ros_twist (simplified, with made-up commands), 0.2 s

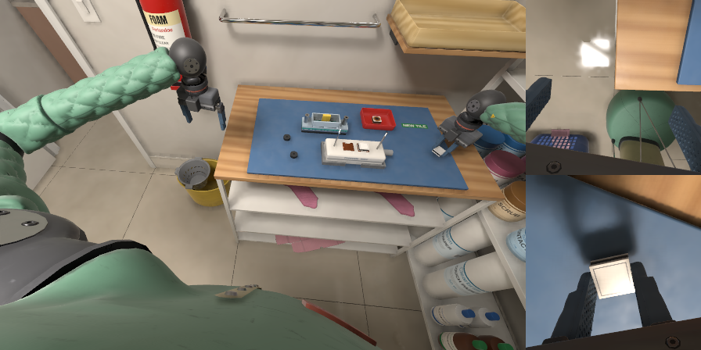R 874 -470 44, 0 0 -100, -71 -70 0, 33. L 608 359 198, 0 0 -100, 0 -100 0, 110. Base. Camera 133 20 694, 54 17 -82, 29 -96 0

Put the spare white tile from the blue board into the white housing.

right_twist: {linear: {x: -0.040, y: 0.178, z: 0.074}, angular: {x: 0.00, y: 0.00, z: -0.29}}
right_gripper: {position: 0.027}
left_twist: {linear: {x: 0.000, y: 0.000, z: 0.000}, angular: {x: 0.00, y: 0.00, z: 0.00}}
left_gripper: {position: 0.110}
cmd_vel: {linear: {x: 0.000, y: 0.000}, angular: {z: 0.00}}
